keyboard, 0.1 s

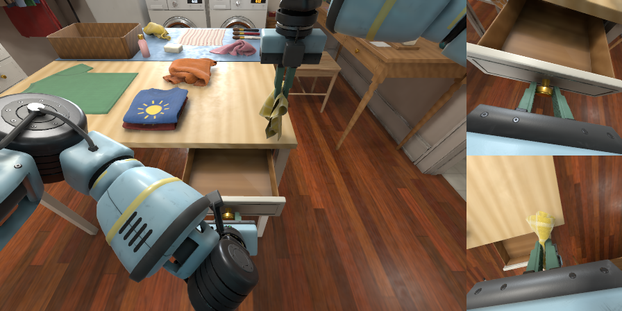R 109 225 393, 1 100 0, 100 -1 -4, 7. L -12 438 191, 0 71 70, 100 0 0, 32. Base. Camera 1172, 0 75 67, 100 0 0

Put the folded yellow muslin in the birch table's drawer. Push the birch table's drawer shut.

R> a12 f1 s9 q1 x1 L> s3 x10
